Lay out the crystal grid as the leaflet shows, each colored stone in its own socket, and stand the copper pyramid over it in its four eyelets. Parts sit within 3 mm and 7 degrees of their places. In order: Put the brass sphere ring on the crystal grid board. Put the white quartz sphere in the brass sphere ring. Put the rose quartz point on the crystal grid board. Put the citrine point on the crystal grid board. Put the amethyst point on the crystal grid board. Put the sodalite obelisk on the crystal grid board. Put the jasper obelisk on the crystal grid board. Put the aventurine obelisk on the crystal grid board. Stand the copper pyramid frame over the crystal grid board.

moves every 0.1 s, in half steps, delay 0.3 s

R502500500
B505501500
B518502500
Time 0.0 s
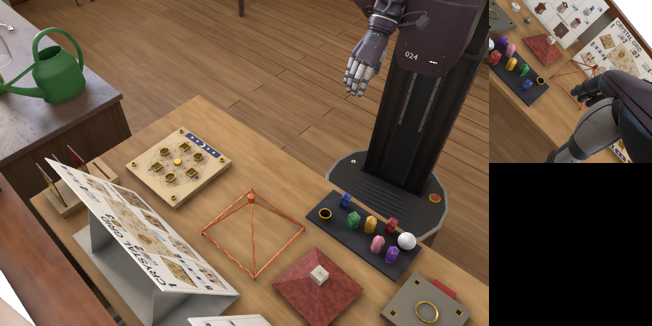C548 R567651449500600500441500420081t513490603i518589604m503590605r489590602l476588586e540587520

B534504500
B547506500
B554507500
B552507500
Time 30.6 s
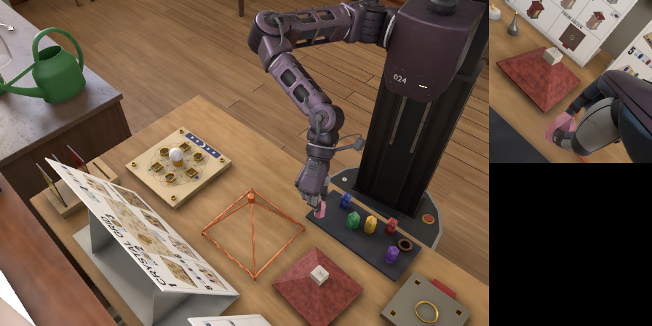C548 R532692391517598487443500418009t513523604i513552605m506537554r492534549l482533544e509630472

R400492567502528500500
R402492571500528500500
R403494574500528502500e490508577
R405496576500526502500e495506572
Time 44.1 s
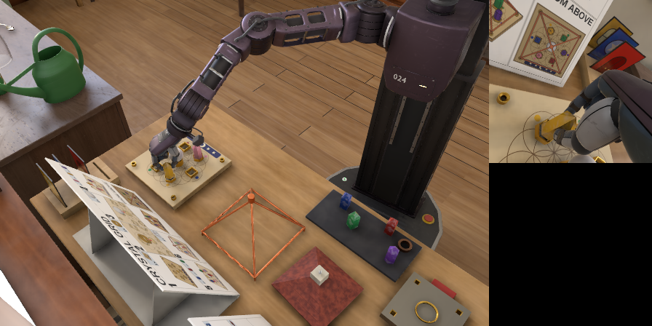C548 R439701431499600500403499474009t513525604i513554605m506538552r492535547l482535543e502640490

R504510501
hold
hold
hold
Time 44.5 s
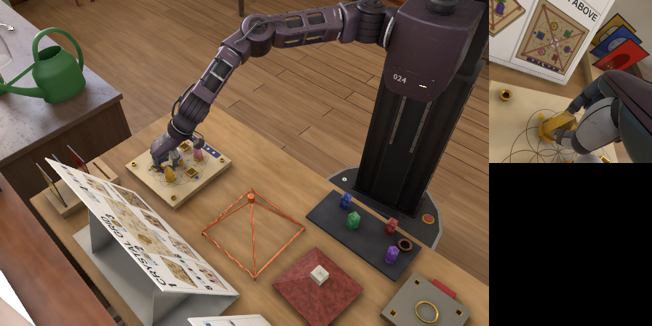C548 R439703431499600500403499474009t513525604i513554605m506538552r492536547l482535543e502641490

Rt502512497i502488497
R502498500t501504499i501495499
Rt500499500i500501500
Rt500497500i500503500
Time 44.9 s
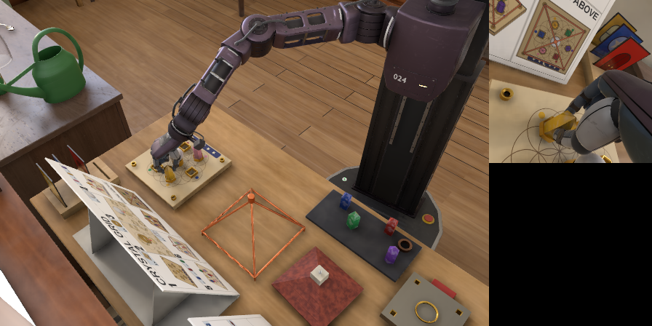C548 R439704431499600500403499474009t513525604i513554605m506538552r492536547l482535543e502641490

Rt500495500i500505500
Rt500492500i500508500m500499504r500499501l500498502
Ri499505500m500498506r500498505l500498504
Rm499499507r500499504l500499503
Rt500499500m499500506r500499506l501500505
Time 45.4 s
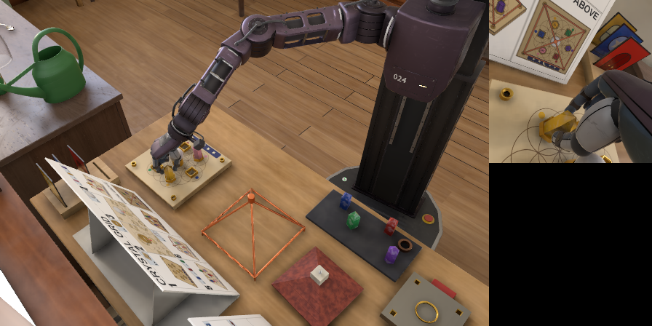C548 R439704431499600500403499474015t513521604i513559605m506538552r492536547l482535543e502641490

R504486501
R502470500m500500502r500500504
R502442500m500500502r500500502
R502412500l500500501e502456511
